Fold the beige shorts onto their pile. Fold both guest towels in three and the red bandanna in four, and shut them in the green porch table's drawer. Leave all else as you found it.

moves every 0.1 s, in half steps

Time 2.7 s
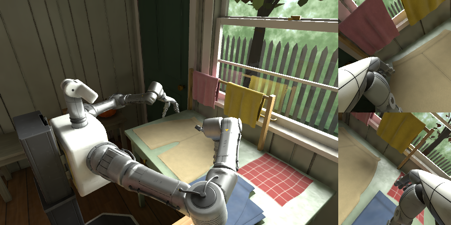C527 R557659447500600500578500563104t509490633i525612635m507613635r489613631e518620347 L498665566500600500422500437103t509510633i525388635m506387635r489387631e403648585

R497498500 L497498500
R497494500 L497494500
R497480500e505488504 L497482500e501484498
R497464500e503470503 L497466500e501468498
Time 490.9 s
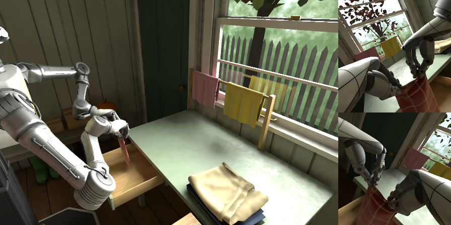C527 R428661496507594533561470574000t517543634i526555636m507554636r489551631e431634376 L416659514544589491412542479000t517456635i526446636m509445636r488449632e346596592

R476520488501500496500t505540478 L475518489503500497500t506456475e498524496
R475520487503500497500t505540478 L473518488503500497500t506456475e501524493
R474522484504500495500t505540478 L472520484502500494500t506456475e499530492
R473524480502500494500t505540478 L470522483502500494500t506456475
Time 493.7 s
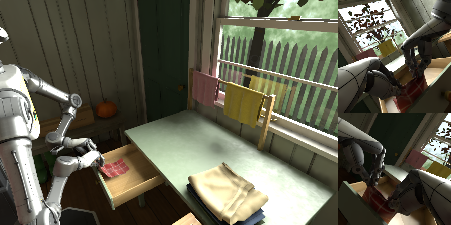C527 R395694476518590539557458571000t517543634i526555636m507554636r489551631e392650354 L382692493554584497417553483000t517456635i526446636m509445636r488449632e328642574

Rt505540478 L497500500t506455475
Rt505540478 Lt506455475
R497498497t505540478 L496496499t506455475
R495496496t505540478 L493492499t506455475
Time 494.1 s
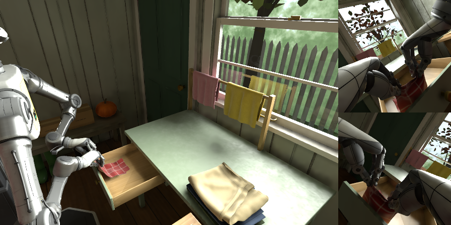C527 R395694476518590539557458571000t517543634i526555636m507554636r489551631e392650353 L382692492554584497417553483000t517456635i526446636m509445636r488449632e328642574

R494492495t505540478 L488490498t506455475
R490490494t505540478 L487490497t506455475
R488488493t505540478 L487488494t506456475
R488488493t505540478 L487486494t506456475e483508499
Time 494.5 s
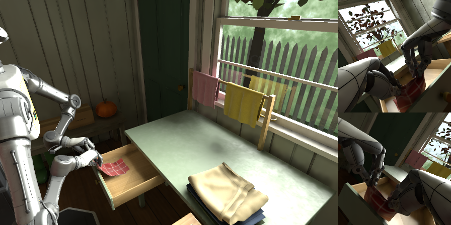C527 R393691475518590539557458571000t517543634i526555636m507554636r489551631e391650352 L380690491554584497417553483000t517456635i526446636m509445636r488449632e327643573

R490488494t505540478 L485486496t506455475e474512499
R490488494t505540478 L485486496t506455475e474512499
R488488493t505540478 L487486494t506455475e481508497
R490490494t505540478 L488488495t506456475e490504499
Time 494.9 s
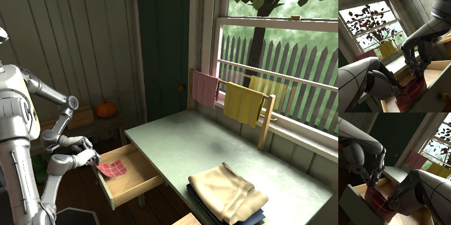C527 R391689474518590539557458571000t517543634i526555636m507554636r489551631e389649351 L378687490554584497417553483000t517456635i526446636m509445636r488449632e323645573

R491492495t505540478 L490490497t506455475e496502499
R494492495t505540478 L491492498t506455475e497500500
R495494496t505540478 L493494499t506455475e497500500
Rt505540478 Lt506455475
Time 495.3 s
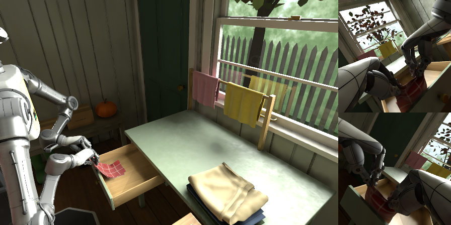C527 R390688473518590539557458571000t517543634i526555636m507554636r489551631e389649351 L377686490554584497417553483000t517456635i526446636m509445636r488449632e322646573

Rt505540478 Lt506455475
Rt505540478 Lt506455475
Rt505540478 Lt506455475
R504502501497500503500t505540478 L500500503497500503500t506455475
R507506504495500506500t505540478 L505502507495500506500t506455475
R510510506495500509500t505540478 L511506509494500508500t506456475
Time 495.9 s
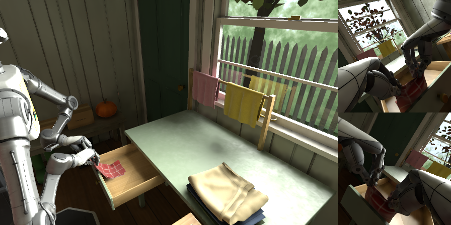C527 R390689473515591538558461572000t517543634i526555636m507554636r489551631e390649352 L378687490552585496416551482000t517456635i526446636m509445636r488449632e322645574

R512510507494500510500t505540478 L512508510494500510500t506456475
R515512507492500509500t505540478 L514510512494500510500t506456475e508480515
R515512507492500509500t505540478 L515512513492500509500t506456475e510478516
R516514508492500509500t505540478 L517514514492500509500t506456475e508480515
